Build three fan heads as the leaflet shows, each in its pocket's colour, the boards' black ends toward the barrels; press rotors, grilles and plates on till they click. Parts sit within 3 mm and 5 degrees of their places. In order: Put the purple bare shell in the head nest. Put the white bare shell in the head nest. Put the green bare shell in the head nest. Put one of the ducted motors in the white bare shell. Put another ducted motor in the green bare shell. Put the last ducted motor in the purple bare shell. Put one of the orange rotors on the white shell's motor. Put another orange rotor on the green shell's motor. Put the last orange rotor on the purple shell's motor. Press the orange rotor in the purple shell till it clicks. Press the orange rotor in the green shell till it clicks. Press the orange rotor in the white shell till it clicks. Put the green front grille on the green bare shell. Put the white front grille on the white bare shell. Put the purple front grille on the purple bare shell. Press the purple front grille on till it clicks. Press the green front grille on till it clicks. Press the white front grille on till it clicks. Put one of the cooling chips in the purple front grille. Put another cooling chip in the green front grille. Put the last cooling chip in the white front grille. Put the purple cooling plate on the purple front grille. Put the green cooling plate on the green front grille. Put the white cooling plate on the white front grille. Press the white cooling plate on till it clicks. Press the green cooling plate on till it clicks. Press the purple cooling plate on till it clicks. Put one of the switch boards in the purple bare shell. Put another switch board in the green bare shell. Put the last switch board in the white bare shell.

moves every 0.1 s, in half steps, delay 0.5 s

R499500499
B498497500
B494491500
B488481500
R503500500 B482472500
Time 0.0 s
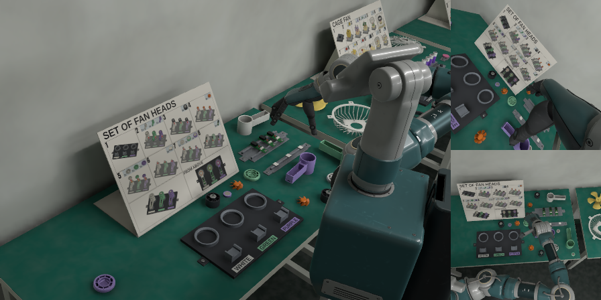C535 R562700570501600500407501536096t515488623i521606624m504606625r487607622l472604602e654640521

B477464500
B473459501
B472455501
B471455501
B472457500
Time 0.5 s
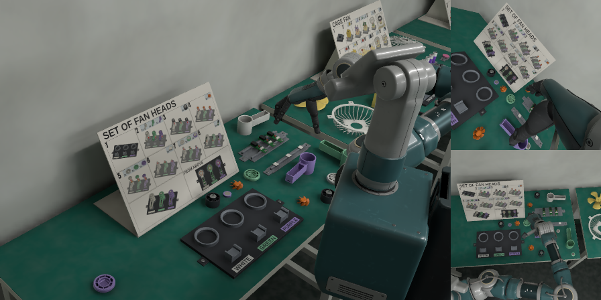C535 R566700573501600500407501536096t515488623i521606624m504606625r487607622l472604602e657640523

B475461500
B479466500
B484474501
B489483501
B495492500
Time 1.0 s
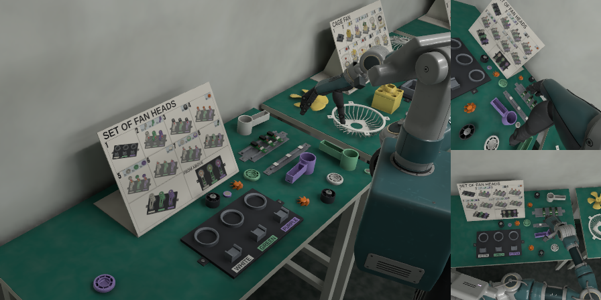C535 R587701588501600500407501536096t515488623i521606624m504606625r487607622l472604602e677640538

hold
hold
hold
hold
hold
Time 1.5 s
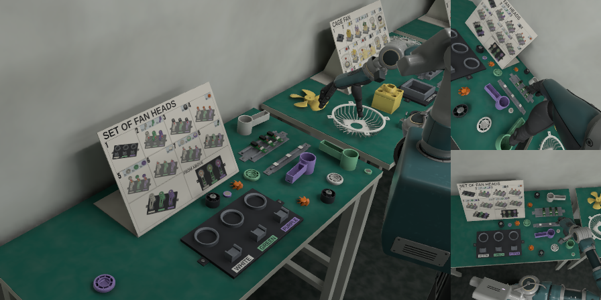C535 R600701598500600500407500535096t515488623i521606624m504606625r487607622l472604602e692640549

hold
hold
hold
R499504499
R499516499e499518501
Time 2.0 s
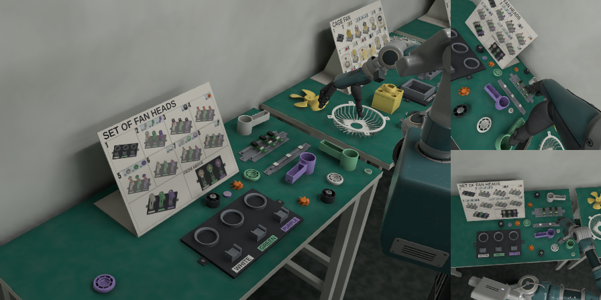C535 R600700598501600500407501536096t515488623i521606624m504606625r487607622l472604602e693640550

R499532499e499536501
R499542499e501548501
R499538499e501544501
R497526497e500532503
hold
hold
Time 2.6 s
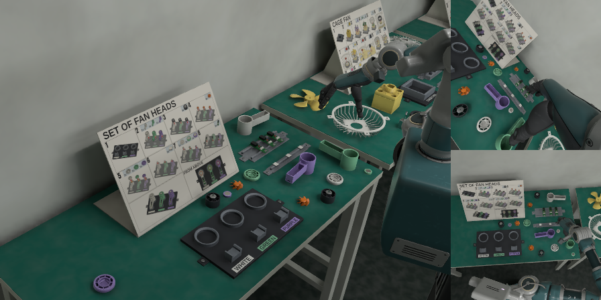C535 R600702598501600500407501536096t515488623i521606624m504606625r487607622l472604602e693641550

R500500497
hold
hold
hold
Ri501500500r500495501
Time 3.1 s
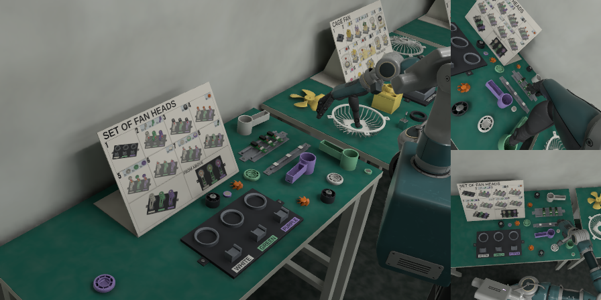C535 R600710598501600500407501536096t515488623i521606624m504606625r487607622l472604602e693650550

Rm501500500r500472499l501485506
Ri502500500m502500500r501441477l505454502
Rr502443452l507438477
Rr504469449l505456453
Rl502485461
Rl501500480
hold
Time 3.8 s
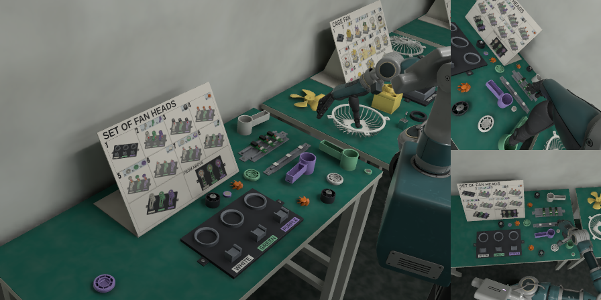C535 R600710598501600500407501536096t515488623i522605624m504606625r487596623l472600604e693649550

R496502499t500504501i500493501m500496500l501500497
R490506496500502500500t500510501i500487501m500490500
R484514493500504500500t500511501i500486500m500488500
R477522489500506500500t500513500i501489500m500488500
R469532486500510500500t500512500i501488500m500488500
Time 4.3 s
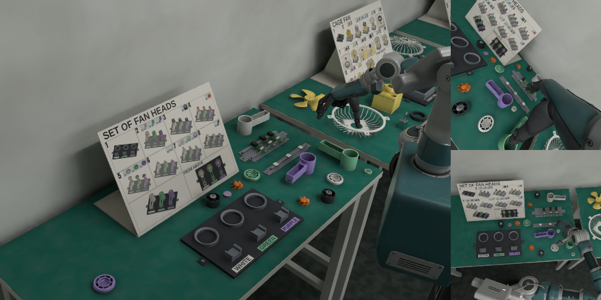C535 R600710598501600500407501536096t515488623i523606624m506606625r490540567l478539563e693649550

R459542484500512500500t500512500i500488500m500488500
R451550481500514500500t500511500i500495500m501488500
R444558480500518500500t500504500i500496500m501495500e457510551
R441564477500518500500t500503500i500498500m500496500e453532558
R441564477500518500500t499500500i500499500m500499500r500501499
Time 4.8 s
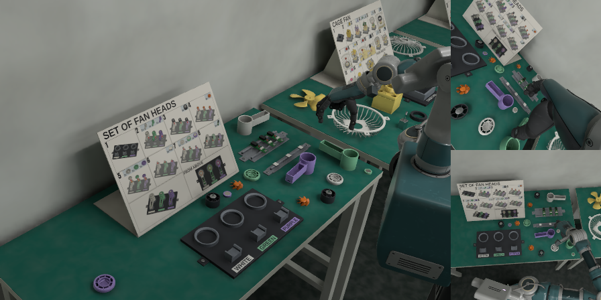C535 R598712597500600500407501538075t515501624i523589625m506593625r490540567l479539560e691648551

R448558479501516501500t500507499i500496499m500495499r500501498l500500499
R458550483501514501500t500502500i500499500m500499500r500501500l500499500
R470540487501510501500l500500501
R483528491r500500501l500500501
R494518494i500501500
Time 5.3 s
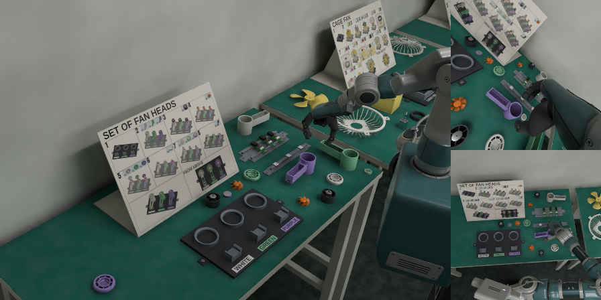C535 R587724594501600499413501549050t515513624i524578625m507579625r490540567l479539560e682649563

R499508496500502500500
hold
hold
hold
hold
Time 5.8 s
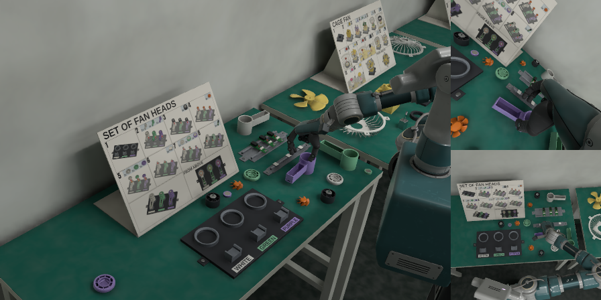C535 R575738589500600500419500558045t515516624i524577625m506577625r490541566l479539560e672658572

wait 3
R494502500503500500500
R490508501
R490518501
R494528500
R496532499
R500532497
R500530497
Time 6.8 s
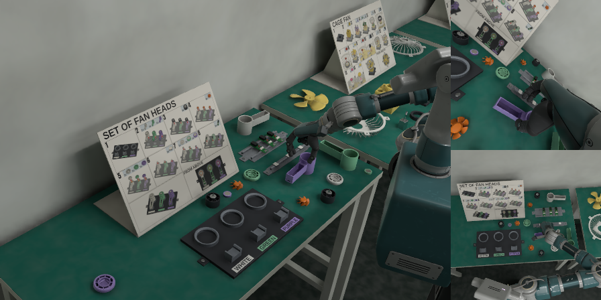C535 R575739589500600500419500559046t515516624i524577625m506577625r490541566l479539560e672659573

R501524499
R500516497
R500512497
hold
hold
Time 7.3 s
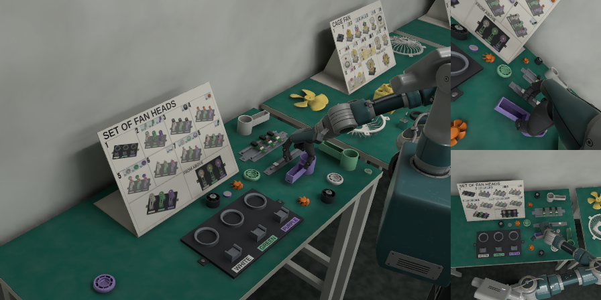C535 R573745590500600501419500559046t515516624i524577625m506577625r490541566l479539560e668661576

hold
R501500499t500505500i500495500m500495500
R501502499
R501504499t500505500i500495500m500495500
Rt500504500i500495500m500495500
